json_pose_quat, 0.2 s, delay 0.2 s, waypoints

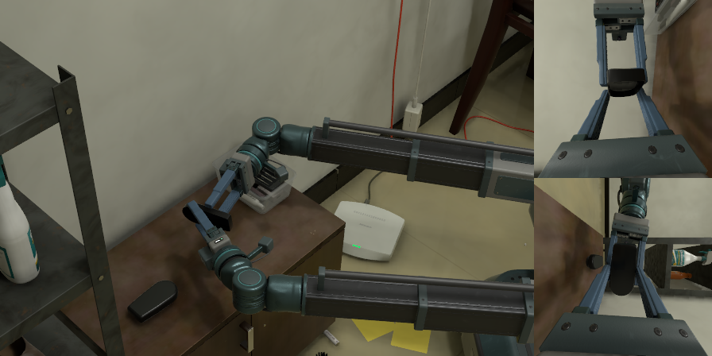R 870 -131 526, 47 88 -9, 13 3 99, 48. L 903 -121 523, 44 -89 -11, -22 1 -98, 50. Camera 794 1109 1817, -2 -72 -69, -100 2 1
{"right": {"position": [0.870, -0.131, 0.526], "rotation": [0.131, 0.216, 0.706, 0.662], "gripper": 0.048}, "left": {"position": [0.903, -0.121, 0.523], "rotation": [0.089, -0.239, 0.704, -0.663], "gripper": 0.050}}

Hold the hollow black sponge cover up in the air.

{"right": {"position": [0.870, -0.132, 0.526], "rotation": [0.131, 0.215, 0.706, 0.662]}, "left": {"position": [0.902, -0.120, 0.522], "rotation": [0.089, -0.239, 0.705, -0.662], "gripper": 0.070}}
